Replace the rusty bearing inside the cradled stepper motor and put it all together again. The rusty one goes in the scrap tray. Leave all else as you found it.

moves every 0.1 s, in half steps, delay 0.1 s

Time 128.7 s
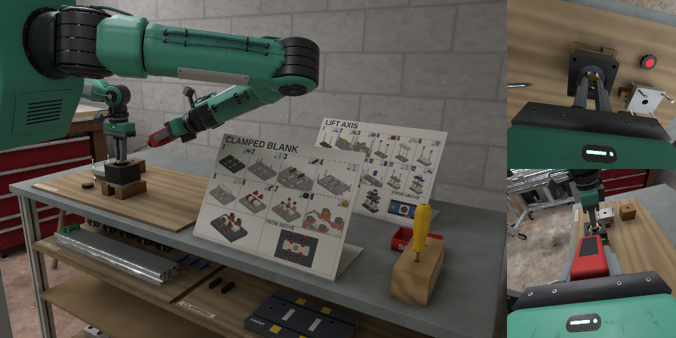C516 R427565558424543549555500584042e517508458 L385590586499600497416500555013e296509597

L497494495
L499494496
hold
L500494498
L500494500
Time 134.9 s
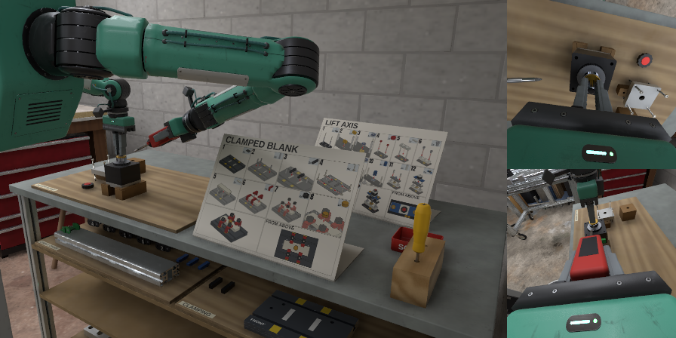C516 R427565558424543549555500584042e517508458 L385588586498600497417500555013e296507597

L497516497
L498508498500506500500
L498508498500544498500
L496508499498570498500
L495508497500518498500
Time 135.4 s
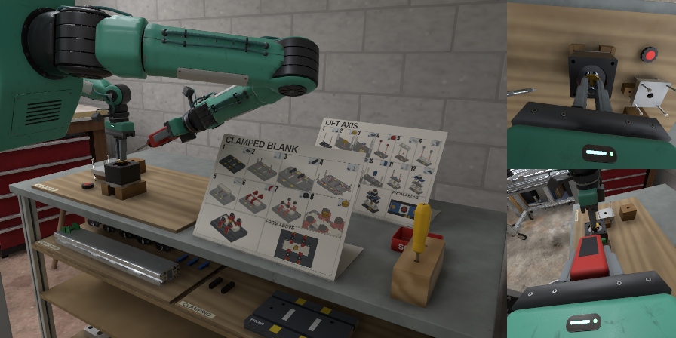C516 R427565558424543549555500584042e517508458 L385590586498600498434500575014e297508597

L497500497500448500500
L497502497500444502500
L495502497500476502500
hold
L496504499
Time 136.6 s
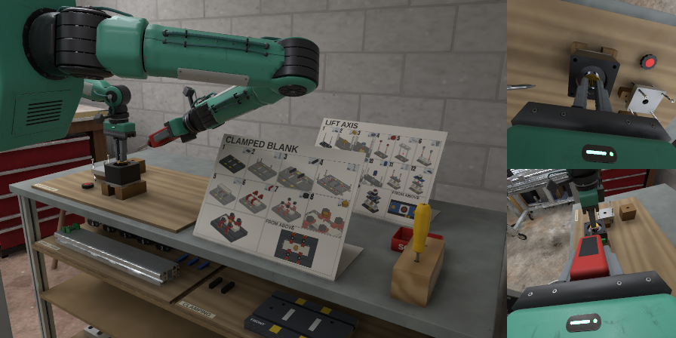C516 R427565558424543549555500584042e517508458 L385590586498600497417500555013e297509597

L494496501
L493496497
L493496497
L493496495
L495496495
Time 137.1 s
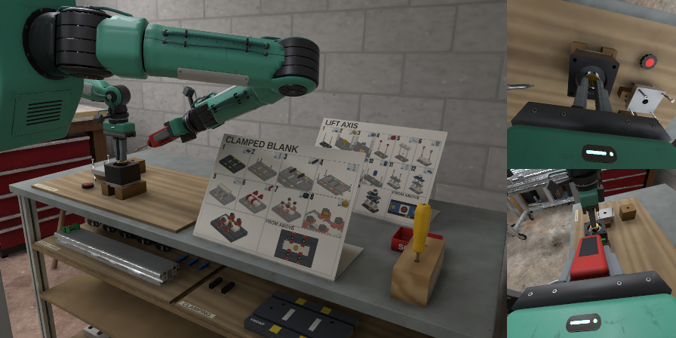C516 R428565558424543549555500584042e517508458 L385590586499600498417500555013e296509597

L497496495
L499496494
L499496496
L500496498498500500500
L500496500
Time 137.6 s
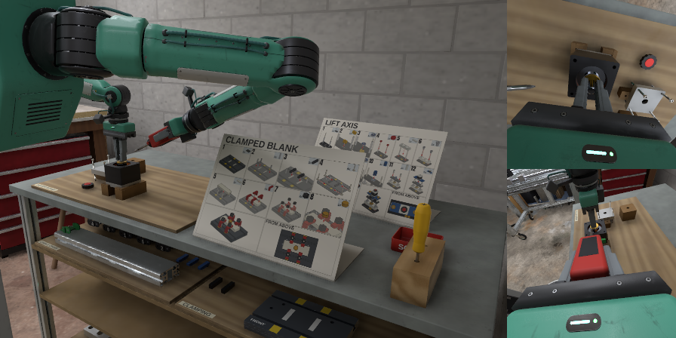C516 R427565558424543549555500584042e517508458 L385590586498600498417500555013e297509597

L498498500
hold
L495500497500506500500
L495502497500544498500
L495502497498572498500
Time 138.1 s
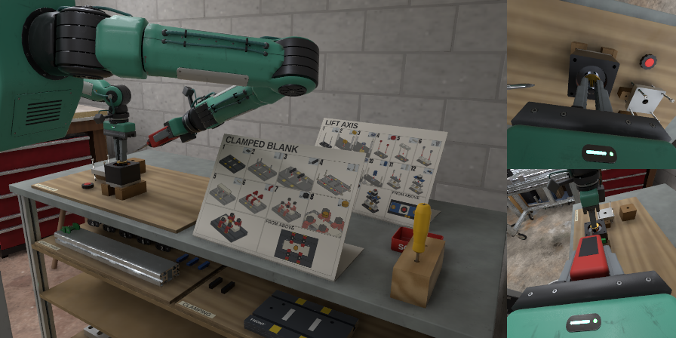C516 R427565558424543549555500584042e517508458 L385590586498600498419500559013e296509597

L497500497498518500500
L498502498500446502500
L498502498500442502500e504506499
L496504499500476500500
hold
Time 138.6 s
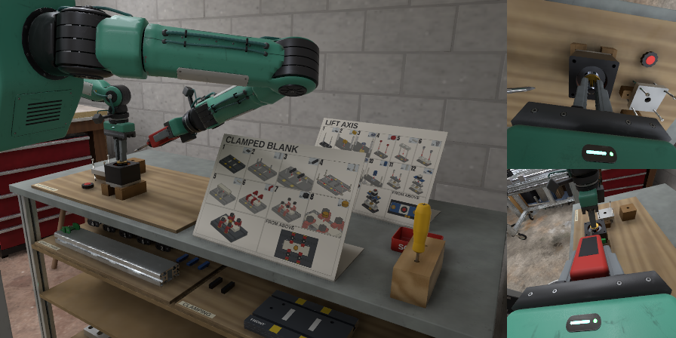C516 R427565558424543549555500584042e517508458 L385590586498600497417500556013e296509597

hold
hold
L496498499
L496494499
L498494500
L500494502
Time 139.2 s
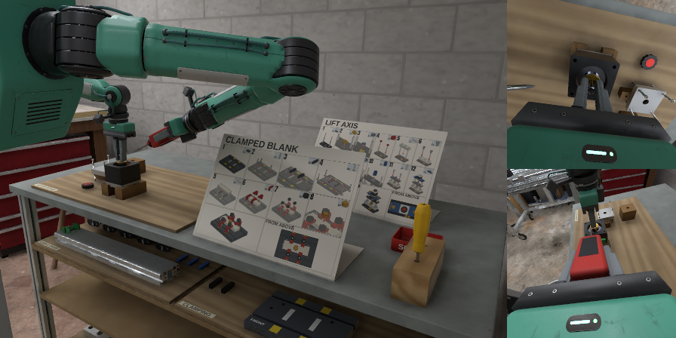C516 R427565558424543549555500584042e517508458 L385590586499600497417500555013e296509597

L500496500
L501496496
L499496494
L496496493
L494496493
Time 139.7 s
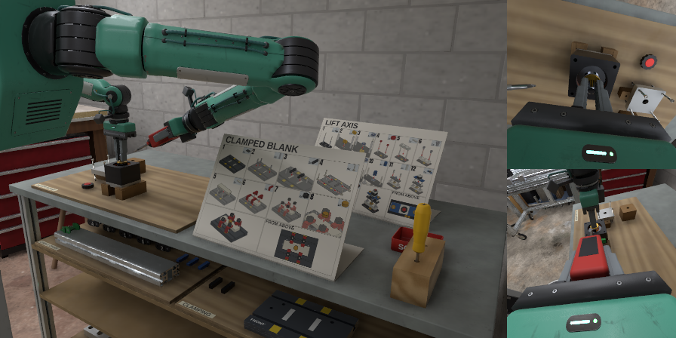C516 R427565558424543549555500584042e517508458 L385590586499600498417500555013e297509597

L493496495
L491496498
L492496500
L494496501
L497496503
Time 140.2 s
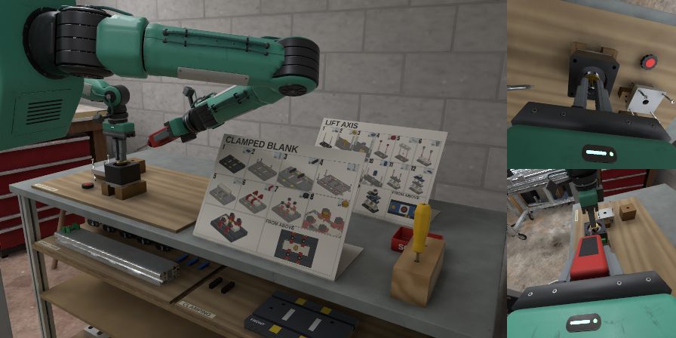C516 R427565558424543549555500584042e517508458 L385590586499600497417501555013e296509597

L498496502
L500498502
L500500498
L497500497502506500500
L497502497500544498500
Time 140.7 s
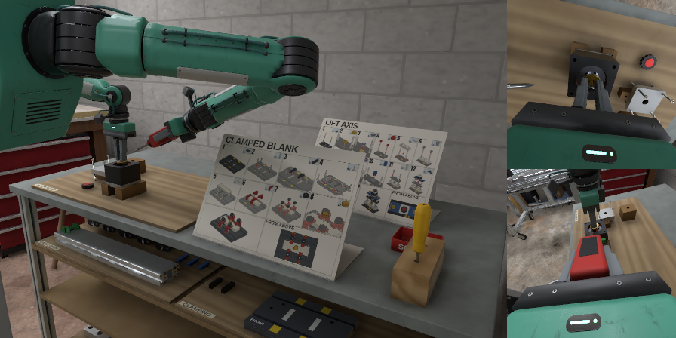C516 R427565558424543549555500584042e517508458 L385590586499600498419500559013e296509597

L497502497498570498500
L497502497500518500500
L497502497500448502500
L498502498500444502500e504508499
L496504499500474500500
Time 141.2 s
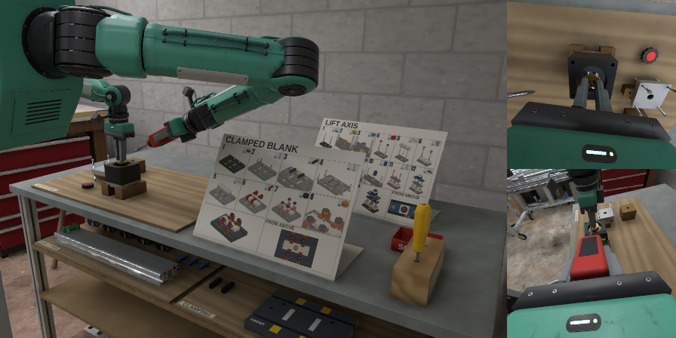C516 R427565558424543549555500584042e517508458 L385590586498600497417500556013e297510597

L496504499
hold
hold
L496484499
L498466498
L498446498
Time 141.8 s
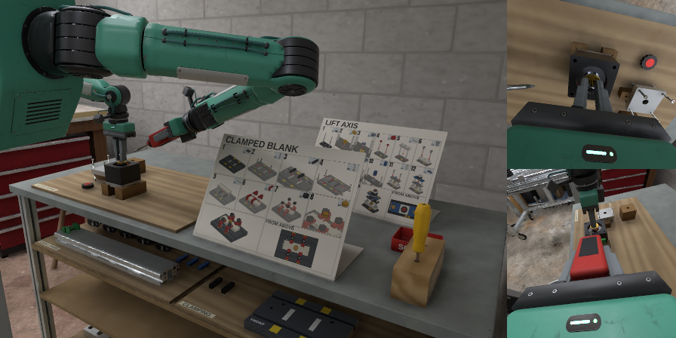C516 R427566558424543549555500584042e517508458 L385589586499600497417500555013e296508597

L497438497
L500438498
L498450498
L498468500
hold
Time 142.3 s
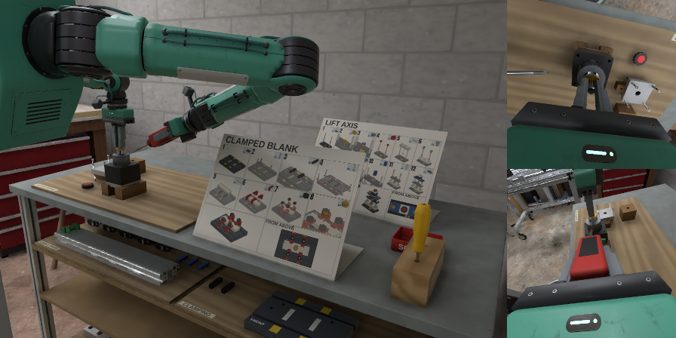C516 R427565558424543549555500584042e517508458 L385577586498600498416500555013e295503598

hold
hold
L499508496
L499522496e510512500
L497536497e512516499
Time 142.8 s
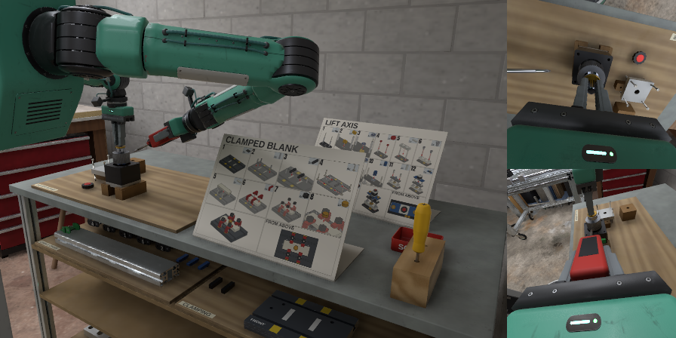C516 R427565558424543549555500584042e517508458 L385579586498600498417500555013e295504598

L498540498e508522498
L496536499e508522498
L497526497e506518499
L498514498e506512499
L498506498500508500500e504506499
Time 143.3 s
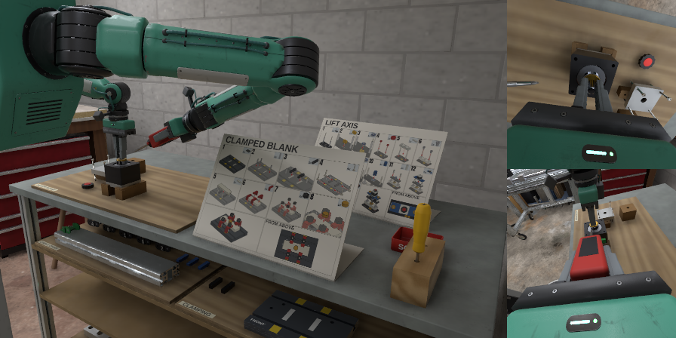C516 R427565558424543549555500584042e517508458 L385589586498600498416500555013e296509597

L497500497500544500500e506498501
L497496497498570498500
L498494498500516500500
L497496497500448500500
L497496497500442500500
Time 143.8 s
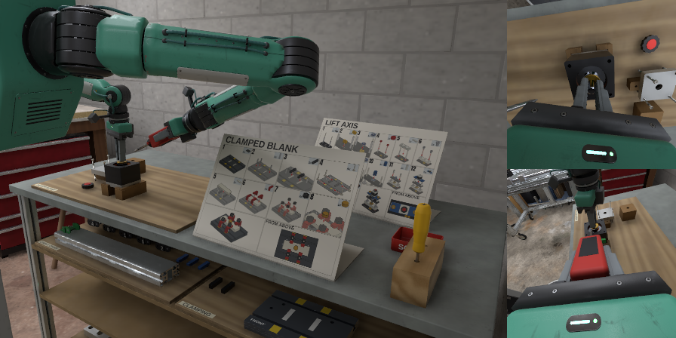C516 R427565558424543549555500584042e517508458 L385590586498600498428500570013e297509597

hold
L498498498
hold
hold
L498504498500500500540
L498504498500500500540
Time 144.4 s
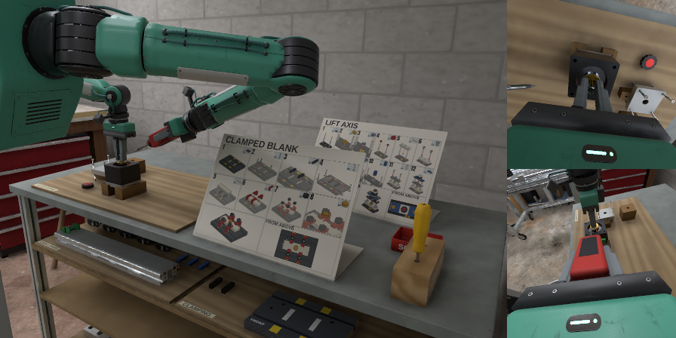C516 R427565558424543549555500584042e517508458 L385590586499600497417500555015e296510597

L498502498500500500540
L498498498500500500540
L498496498500500500540
L498496498500500500523
L498498498
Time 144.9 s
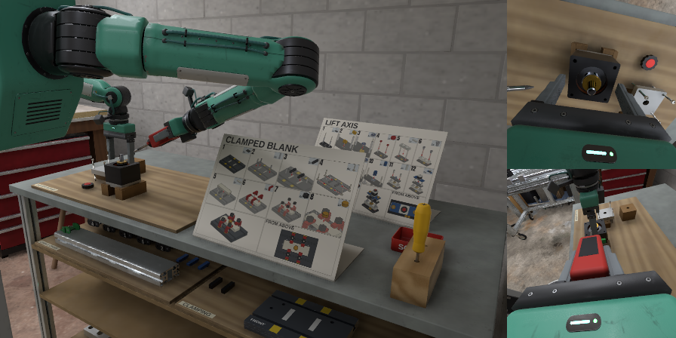C516 R427565558424543549555500584042e517508458 L385591586498600497417500555102e297510597

hold
hold
hold
L500488500e509486502
L508468507502500500500e511476504
L526452517503498497500e517478502
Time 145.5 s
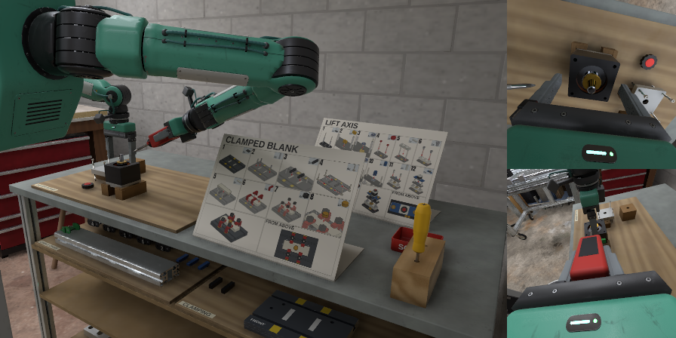C516 R427565558424543549555500584042e517508458 L386588587498600498417500555102e297507598

L547446526503498497500
L563450515503498497500
L571460488
L575468467
L576472454
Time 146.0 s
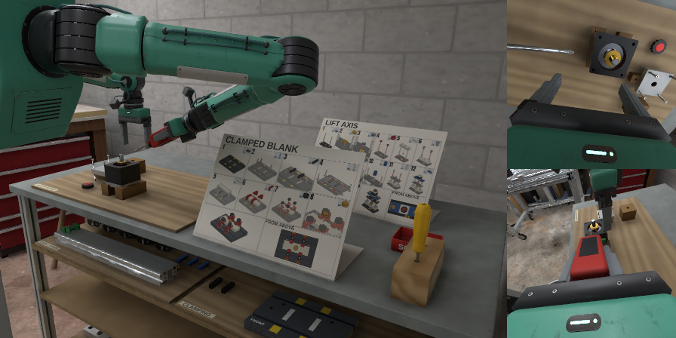C516 R427565558424543549555500584042e517508458 L403577587500600500416500554102e311503598

L565478451
L547482455
L520488463
L494492464
L484496473
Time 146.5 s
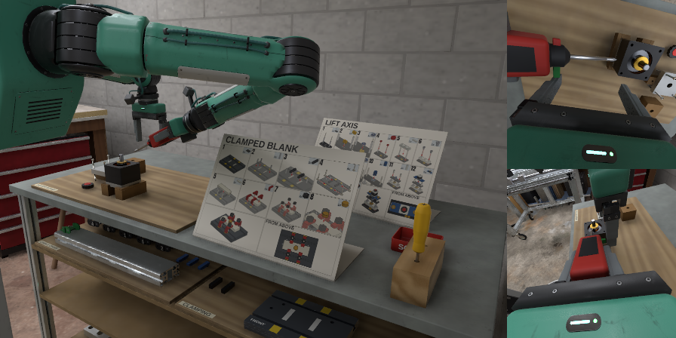C516 R427565558424543549554500584042e517508458 L413573576500600500416500554102e322502596

R496496501502500500500 L488498484
L495498505
L499498525
R500498500 L483496543
L452492550
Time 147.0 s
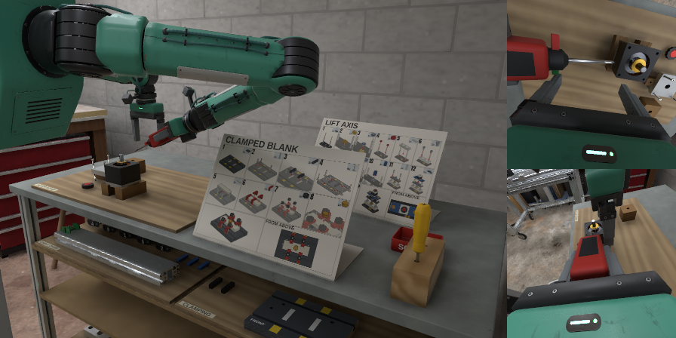C516 R428565558424542549554500584042e517508458 L411573580500600500416500554102e320502597

L422490556
L411494559
L412500565e415492505
L417506568e424496500
L419510569e423502497
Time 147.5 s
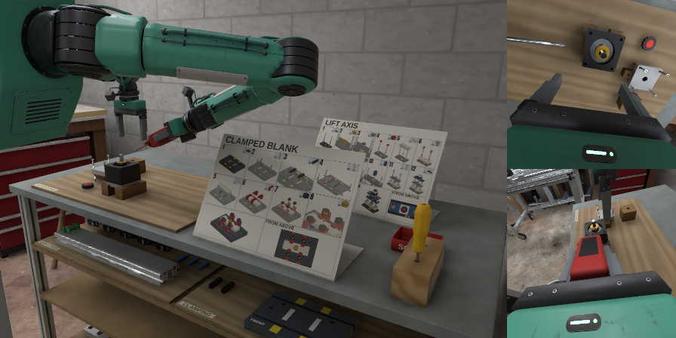C516 R427566558424543549554500584042e517509458 L390573596500600500416500554102e298500598

L417512570e427504494
L415512570e428500491
L415512570
L419518567
L424530564500502502500
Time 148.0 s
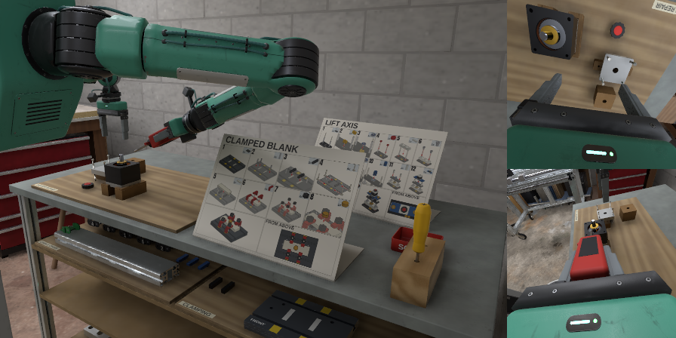C516 R427565558424543549554500584042e517509458 L367578616500600500416501554102e279501595

L436552553
L453576539
L472584521
L487572507
L498546498
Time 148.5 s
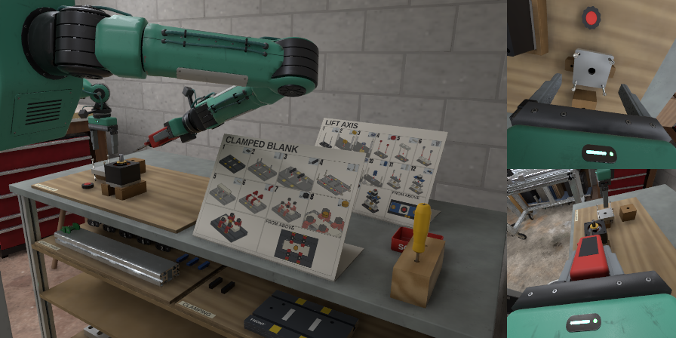C516 R427565558424543549554500584042e517509458 L359595624500600499416500555102e275510593

L501520496
hold
hold
hold
L498526500
L498552500
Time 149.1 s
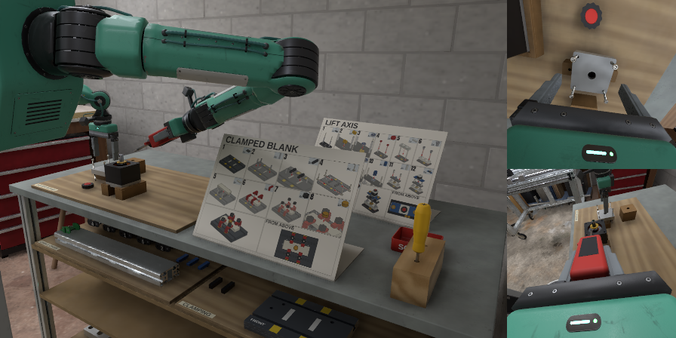C516 R427565558424543549554500584042e517509458 L359598624500600500416500555102e276512593

L498564498
L498554498
L499532496
L498508498
L498498498
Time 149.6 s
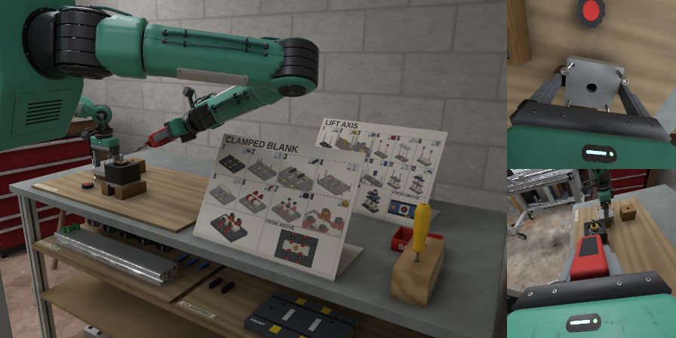C516 R427565558424543549554500584042e517509458 L359611624500600500416500555102e279518593

hold
R498496498500498498500 L500498498502500500468
R493490497494490491500 L498498498
R490482494490482482500 L496498501500500500500
R490480494487476476500e496430556 Le507496503
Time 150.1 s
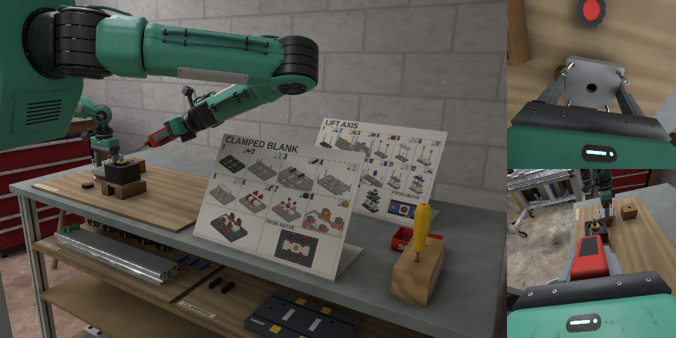C516 R427564558424549543549500587042e517503462 L359611624500600500416500555086e279518593

R489480494486476474500 L498496498
R491480496488476474500 L498482498
R492478493490476474500 L500464498
R494478493492476473500 L500448498
R494478493494476473500 L499440496
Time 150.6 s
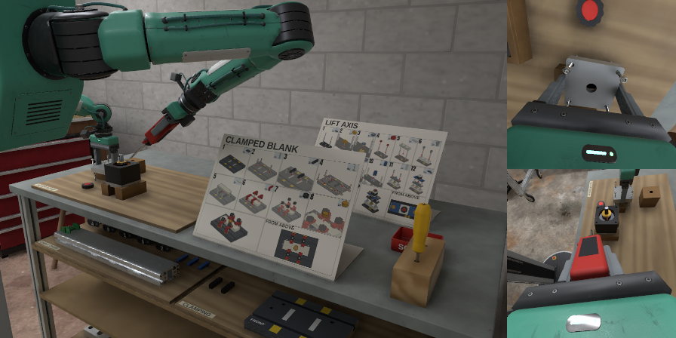C516 R425559557432571520528500596042e514486475 L359605624500600500416500555086e277514593

R494478493494476475500 L500428498
R495478495494476475500 L500416498
R497478497496476472500e470448552 L500404498
R497478497498476472500e466444551 L502398498
R497476497500476471500e465450547 L504394491
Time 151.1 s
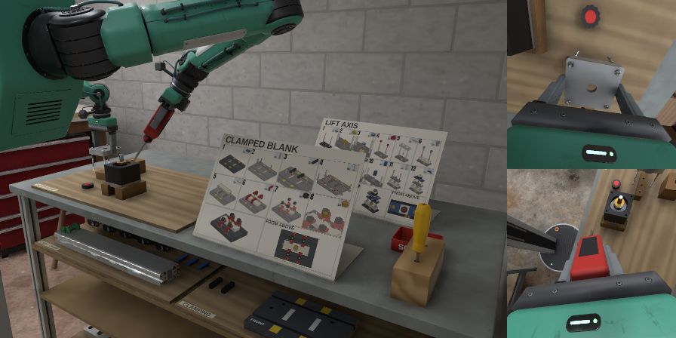C516 R425555557447585505509500600042e507472487 L359586624500600500416500555086e273504593

R497478495500476471500e466456542 L512400479
R497476497500476473500e466458540 L526420461
R500476498502476473500 L538444442
R500476498504476472500 L551468425500500498500
R500476498504476472500 L557482416
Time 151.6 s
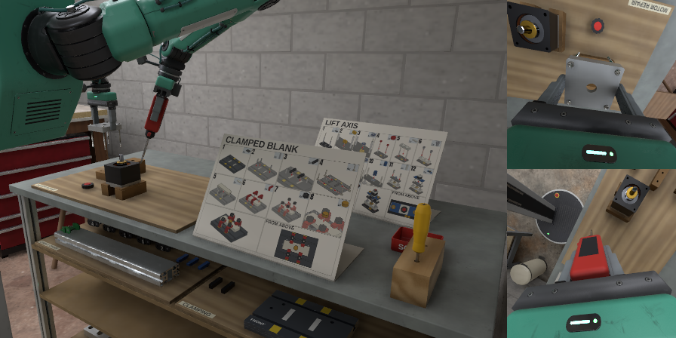C516 R424549557474596496485500599042e498460496 L366566613500600500416500555086e275497594

R498474498507476474500 L559492413e550494512
R498474500507476474500e461458525 L559496413
R498474500508478474500 L557496416
R498476502509480475500 L551500423
R498486500505488487500 L538514438
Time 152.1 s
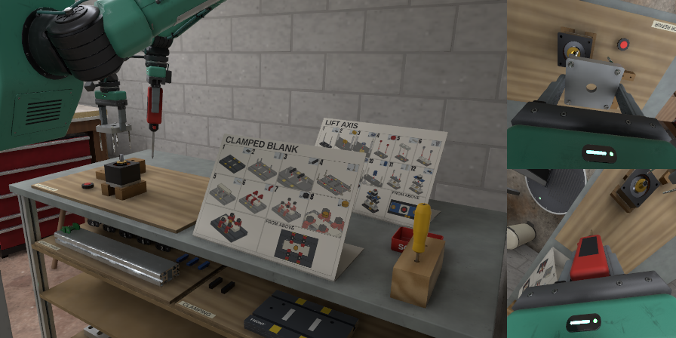C516 R424543557496600499466500594042e488449501 L380566593500600500416500555086e289496597

L526526459
L512532479
R500496498500500500500 L504530491
R499496496 L499516496
L498502498
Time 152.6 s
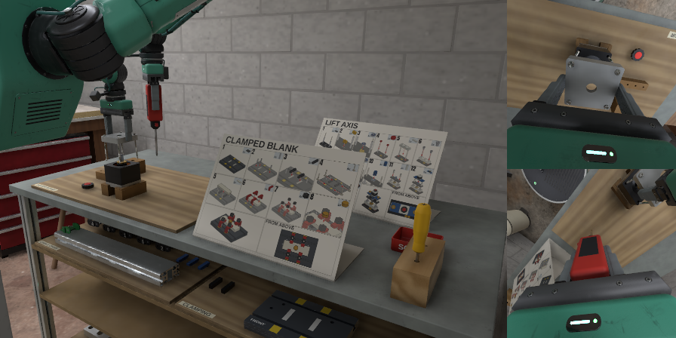C516 R424542558500600500463500593042e488448502 L385573586500600500416500555086e294500598

hold
hold
hold
hold
R499496496 L500496498
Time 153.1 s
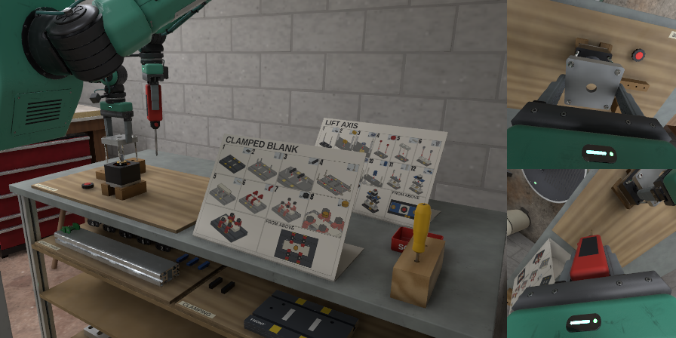C516 R424542558500600500463500593042e488448502 L385573586500600500416500555086e294500598

R501496494
hold
hold
L500496498
hold
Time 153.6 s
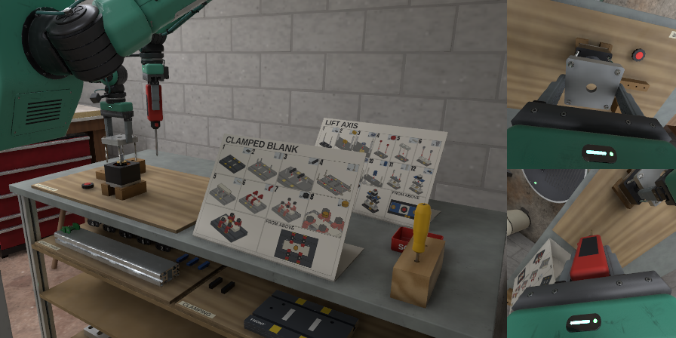C516 R424542557500600500463500593042e488448501 L385573586500600500416500555086e294500598

L500496498
hold
hold
L499500496500502500500
L497502497500504500500
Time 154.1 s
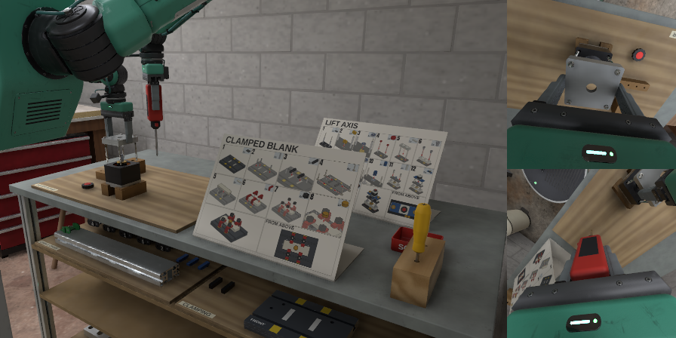C516 R424542557500600500463500593042e488448501 L385573586500600500416500555086e294500598

L497502497
hold
hold
hold
L498496498500498500500
L498496498500496500500
